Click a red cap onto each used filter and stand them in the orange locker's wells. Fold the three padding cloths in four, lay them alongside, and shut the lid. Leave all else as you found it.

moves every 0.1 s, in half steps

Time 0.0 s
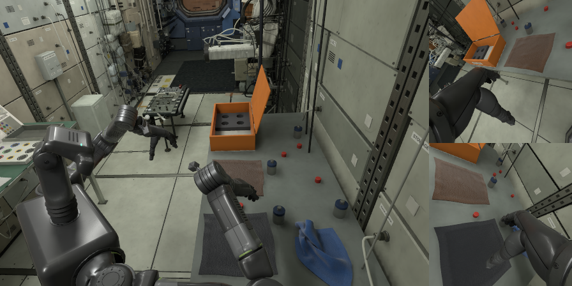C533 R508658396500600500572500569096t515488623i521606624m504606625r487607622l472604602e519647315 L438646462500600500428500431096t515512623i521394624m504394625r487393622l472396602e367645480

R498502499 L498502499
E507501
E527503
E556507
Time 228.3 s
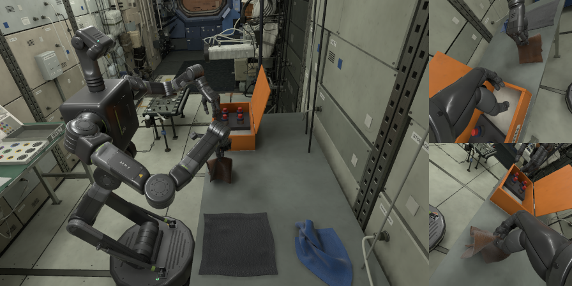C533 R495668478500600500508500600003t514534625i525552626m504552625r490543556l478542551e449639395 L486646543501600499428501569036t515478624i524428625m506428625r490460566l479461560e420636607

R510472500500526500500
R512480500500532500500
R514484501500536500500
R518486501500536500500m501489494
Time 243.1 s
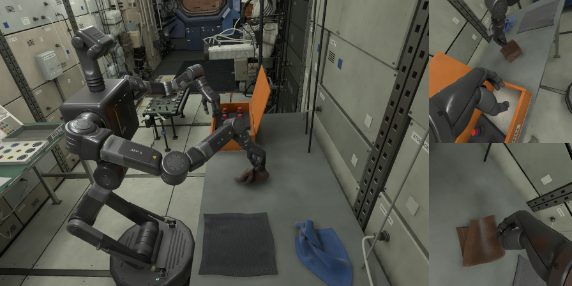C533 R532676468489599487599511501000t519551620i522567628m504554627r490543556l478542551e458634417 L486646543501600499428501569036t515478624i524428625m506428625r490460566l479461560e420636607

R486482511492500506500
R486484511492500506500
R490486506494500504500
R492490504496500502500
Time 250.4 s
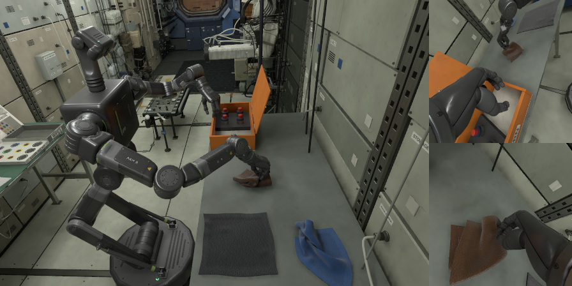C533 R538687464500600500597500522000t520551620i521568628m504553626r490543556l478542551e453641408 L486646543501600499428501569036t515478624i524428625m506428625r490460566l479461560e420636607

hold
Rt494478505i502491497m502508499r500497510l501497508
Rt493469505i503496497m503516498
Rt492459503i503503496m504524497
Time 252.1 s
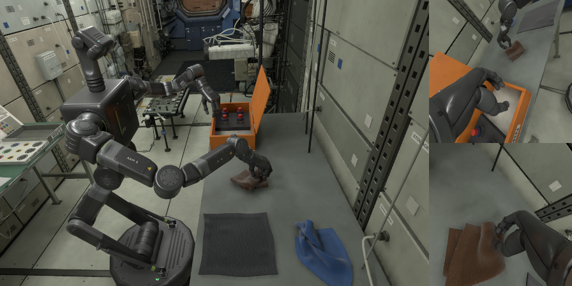C533 R538687464500600500597500522019t515531623i524562625m506568625r490541559l479540554e453641408 L486646543501600499428501569036t515478624i524428625m506428625r490460566l479461560e420636607

Rt500498501r500501501l500500502
Rr500500502
Rm500499500r500500503l500499503
hold
Rr500500502
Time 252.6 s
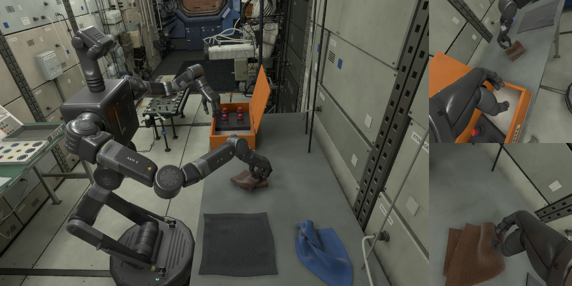C533 R538687464500600500597500522019t515530624i523562625m506567625r490541562l478539557e453641408 L486646543501600499428501569036t515478624i524428625m506428625r490460566l479461560e420636607

R498492498l501500501
R498482498r500500501
R500468498502498498500l500500501
R500460496r500500501
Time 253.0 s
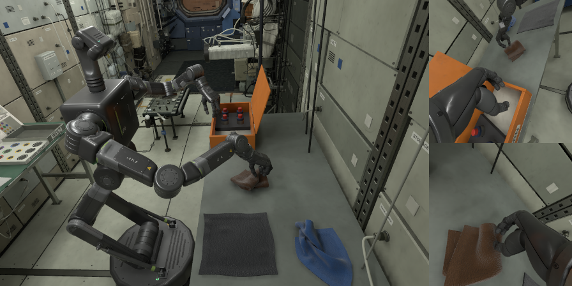C533 R538683463501600500597499523019t515530624i523562625m506567625r490541564l479539558e453640407 L486646543501600499428501569036t515478624i524428625m506428625r490460566l479461560e420636607

R498452492
R491448486t500494500i500508500m500503500r500500502l500500502
R485448479500498500500t500492500i500510500m500505500
R479452473
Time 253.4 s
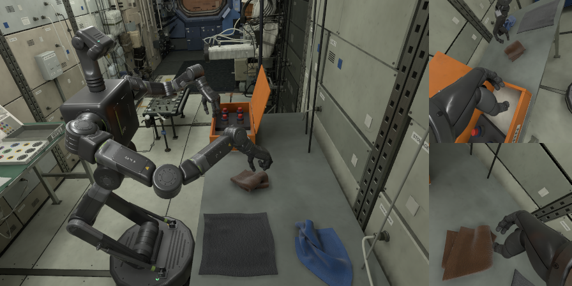C533 R536673461501600501597499524031t515524624i523570625m506570625r490541566l478539560e453637403 L486646543501600499428501569036t515478624i524428625m506428625r490460566l479461560e420636607

R477456471500496500500
R475456469500496500500
R475458469500496502500e493476462
R475456469500496502500
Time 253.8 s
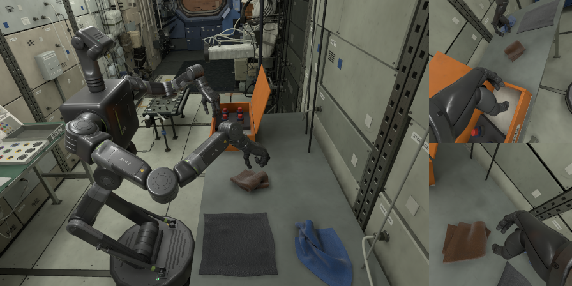C533 R532664455501600500596499526035t515522624i523572625m506572625r490541566l478539560e452634396 L486646543501600499428501569036t515478624i524428625m506428625r490460566l479461560e420636607

R477460471
R479466473500496500500
R483472479
R485480485
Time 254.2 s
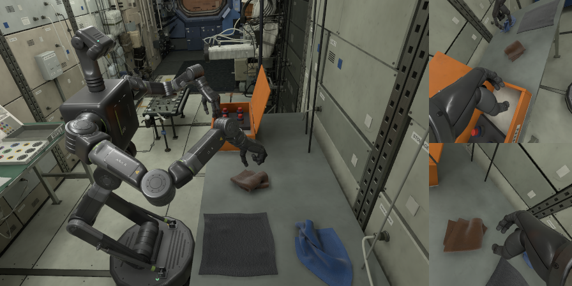C533 R528657450501600500596499528035t515522624i524572625m506572625r490541566l478539560e450631390 L486646543501600499428501569036t515478624i524428625m506428625r490460566l479461560e420636607

R492490490
hold
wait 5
Rt500499501i500502501
Rt500492502i499510502m499492496
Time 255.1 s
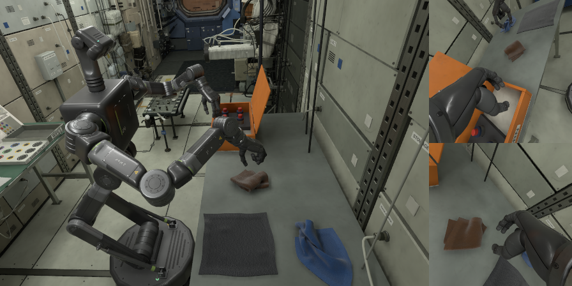C533 R528656450500600500596500528035t515522624i524572626m506572625r490541566l478539560e450631389 L486646543501600499428501569036t515478624i524428625m506428625r490460566l479461560e420636607

Rt500481502i496518502m499479480
Rt500472499i493527498m500473460
Rt501477498i495523497m501481460
Rt500483497i495515497m501493475
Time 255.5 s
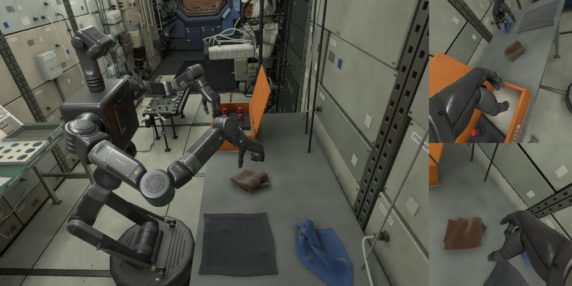C533 R528656450500600500596500528061t515496625i518600626m506544587r490541566l478539560e450631389 L486646543501600499428501569036t515478624i524428625m506428625r490460566l479461560e420636607

Rt500492498m501500488
Rm500500495
Rm500501497
R498502500500502500500t500507501i500495501
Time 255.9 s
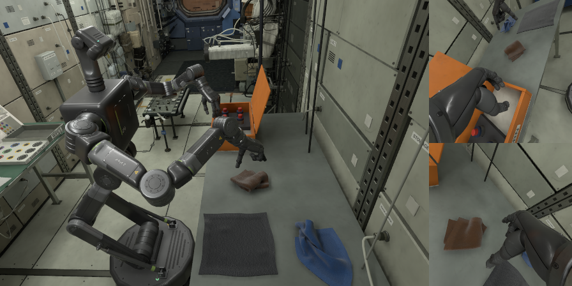C533 R528656450500600500596500528071t515488623i515604624m506543575r490541566l478539560e450631389 L486646543501600499428501569036t515478624i524428625m506428625r490460566l479461560e420636607

R500506500500508502500t500512501i500490501m500500499
R504510502500516504500t500512501i500488501
R508516502502522506500t500512500
R508520504502528506500t500512500i500491499
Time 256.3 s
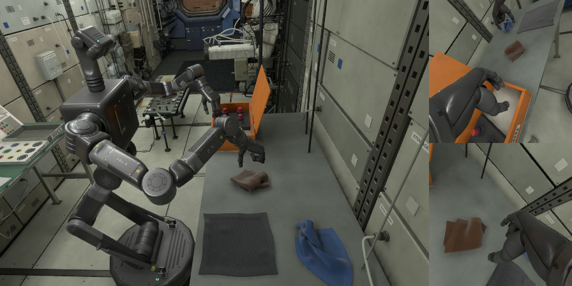C533 R528658450498600501598502519051t515501624i515591626m506543574r490541566l478539560e451631392 L486646543501600499428501569036t515478624i524428625m506428625r490460566l479461560e420636607

R510522504502534508500t500513500i500490500
R510522504500536508500t500513500i500490500
R512522504500536508500t500511500i500488500
R512524504502536508500t500509500i500489500
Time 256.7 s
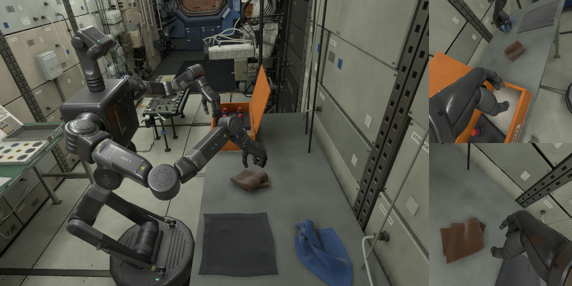C533 R531662451493600503600507496029t515517624i515579626m506543574r490541566l478539560e453632398 L486646543501600499428501569036t515478624i524428625m506428625r490460566l479461560e420636607

R512524504502536508500t500501500i500496500
R510524504502538508500t501509498i501490498m500500498r500500498l501500498
R510522504500538508500t500501500i500498500m500501500r500499500l501500500
R510520504500536508500t500503499i500495499
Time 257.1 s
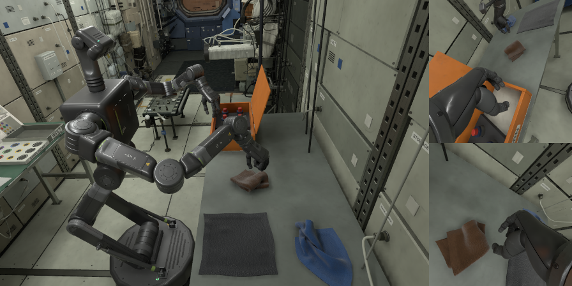C533 R533666453488599507595513471017t516524624i516568625m506543573r491541565l479539559e456632406 L486646543501600499428501569036t515478624i524428625m506428625r490460566l479461560e420636607

R510520502500536508500t500509498i501489497m500500499r500500499l500500499
R508518502502536508500t500500501i500501500m500500501r500500501l500500501
R506518502502536508500
R506520502502534508500l500500501
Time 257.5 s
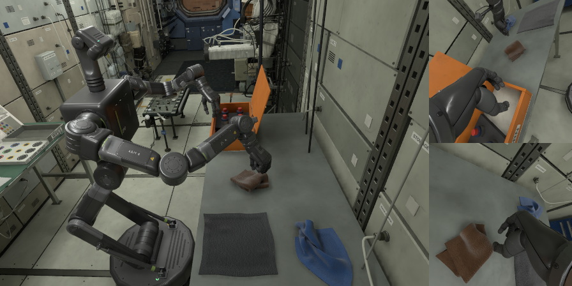C533 R535670453484598512584519449015t515525624i516568625m506544574r491540566l479539560e458632414 L486646543501600499428501569036t515478624i524428625m506428625r490460566l479461560e420636607

R508528502500530508500
R508538502500522506500
R506550502e501502524
R502552502e498508512
